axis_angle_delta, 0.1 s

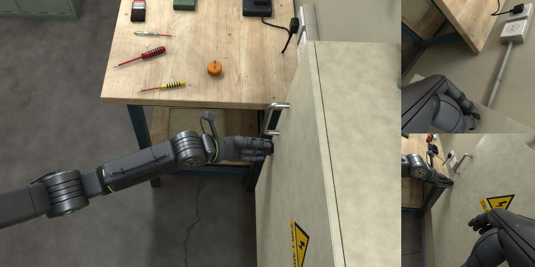R 370 -178 1245, 0 0 -100, 100 0 0, 81, tips 13 -10 103, 18 89 104, 3 90 105, -11 90 102, -24 88 86. L 736 -13 1078, 67 -73 13, -46 -28 84, 1, tips 10 -28 105, 18 -39 105, 5 -44 104, -10 -47 102, -23 -40 92. Camera 329 -222 1883, 33 36 -87, 74 -67 0

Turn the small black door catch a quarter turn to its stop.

right position: 0.1 0.1 0.0; rotation: -0.97 0.21 0.09 0.1
left position: 0.1 0.0 -0.7; rotation: -0.71 0.71 -0.01 33.0; gripper: 0.0; thumb: 1.1 -4.3 -2.9; index: -0.3 2.2 -1.3; middle: -0.1 0.9 -0.5; ring: 0.1 0.8 -0.3; little: 0.0 0.0 0.0
